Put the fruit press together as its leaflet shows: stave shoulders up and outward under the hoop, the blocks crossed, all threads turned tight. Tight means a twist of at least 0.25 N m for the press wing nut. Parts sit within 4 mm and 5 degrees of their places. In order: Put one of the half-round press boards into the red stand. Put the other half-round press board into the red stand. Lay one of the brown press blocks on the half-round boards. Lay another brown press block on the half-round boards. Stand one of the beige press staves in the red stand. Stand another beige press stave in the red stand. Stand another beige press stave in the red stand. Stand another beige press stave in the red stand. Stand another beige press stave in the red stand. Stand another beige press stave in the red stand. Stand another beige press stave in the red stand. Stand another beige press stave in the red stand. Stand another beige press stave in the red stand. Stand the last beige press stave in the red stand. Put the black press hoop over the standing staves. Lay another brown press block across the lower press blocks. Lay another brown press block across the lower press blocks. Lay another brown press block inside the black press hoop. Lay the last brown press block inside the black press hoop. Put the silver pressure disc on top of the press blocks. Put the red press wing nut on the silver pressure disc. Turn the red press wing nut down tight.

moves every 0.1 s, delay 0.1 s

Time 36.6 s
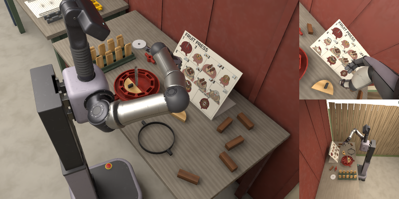C551 R528744491496600500579503562027t512519605i519559606m505559606r491534555e523692400

R512517492500477499500e504521479
R510519494500477499500e504522482
R508521495500477500500
R507522496500477500500
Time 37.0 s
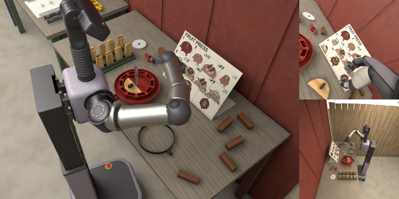C551 R532749488497600499561502579027t512519605i519559606m505559606r491534555e524698395

R506522496500477500500
R505522497501477499500
R504522497501477499500
R503523497500477499500
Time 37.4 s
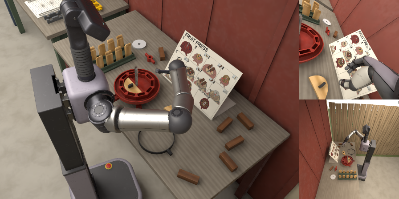C551 R534757487498600499537502593027t512519605i519559606m505559606r491534555e525704391

R503523498500477500500e503520497
R502523499500477500500e504524501
R502523499501477500500e503522501
R502523499501477499500e503521504
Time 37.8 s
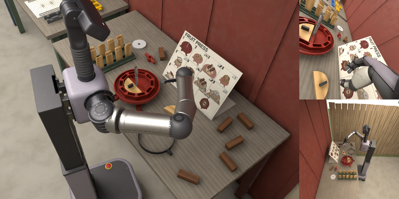C551 R536765485498600498510502600027t512519605i519559606m505559606r491534555e526711390

R502523499501477499500e503522506
R501523499500477499500
R501524499500477499500
R501524500500477499500
